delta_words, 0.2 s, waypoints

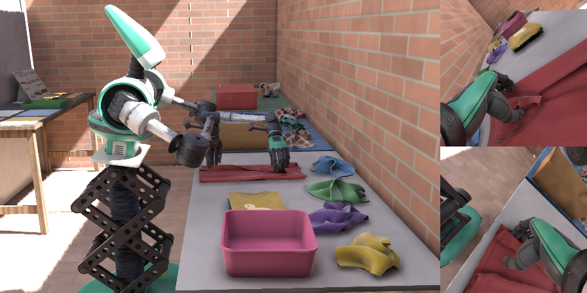R -57 565 1761, 1 97 -24, 0 24 97, 56, tips 15 11 124, 21 82 125, 4 82 125, -13 83 121, -28 85 109. L 215 567 1708, 1 98 -20, -8 20 98, 50, tips 15 -14 124, 21 -79 126, 4 -80 126, -12 -80 122, -28 -82 109. Base. Camera 600, -1 27 96, 100 2 0

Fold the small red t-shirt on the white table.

R left 2 down 1 near 19 tipaway 0 close 1t500499500i500500500m500500500l500500500 L right 3 up 1 near 22 tipaway 0t500500500i500500500m500499500r500500500l500500500 B500500500
